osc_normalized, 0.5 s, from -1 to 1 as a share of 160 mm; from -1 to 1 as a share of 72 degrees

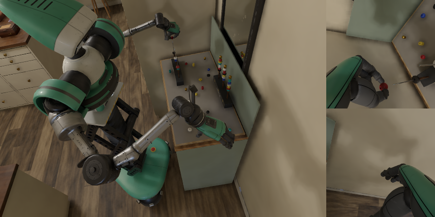R 578 -173 1158, 0 0 -100, 100 0 0, 96, tips 15 -12 123, 21 106 124, 4 106 125, -13 107 122, -28 104 102. L 242 603 1061, -34 38 -86, -86 -50 12, 5, tips 15 -34 124, 15 -62 126, 7 -44 64, -10 -43 57, -22 -42 52. Base. Camera 580 -575 1865, -25 57 -78, 96 23 -14

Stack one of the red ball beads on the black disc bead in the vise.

[0.000, 0.000, 0.000, 0.000, 0.000, 0.000, -1.00, 0.000, 0.000, 0.000, 0.000, 0.000, 0.000, 0.000, 0.000, 0.000, 0.000, 0.000, 0.000, 0.000, 0.000, 0.000, 0.004, -0.006, -0.062, 0.020, 0.003, 0.000, 1.00, 0.001, 0.021, 0.006, 0.000, -0.013, 0.006, 0.001, -0.004, 0.017, -0.004, 0.010, 0.022, 0.003, 0.004, 0.008, 0.000, 0.000, 0.000]
